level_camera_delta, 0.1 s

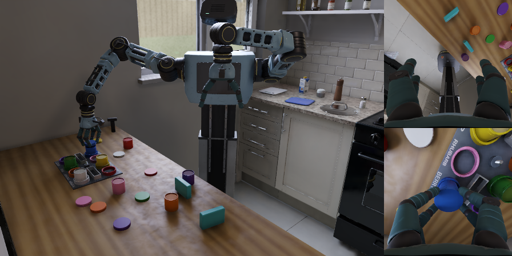R -500 570 1327, -3 100 1, -39 -1 -92, 32, tips 20 -22 129, 19 26 130, -19 30 131, -19 -27 131. L 97 269 957, 0 100 0, -99 0 11, 112, tips 19 66 131, 19 -66 131, -19 -66 131, -19 66 131. Base. Camera 648, 0 35 94, 100 0 0

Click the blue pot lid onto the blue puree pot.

R500511500500500500485t499528487i500453472m500450470r500548470 L500500500 B500500500
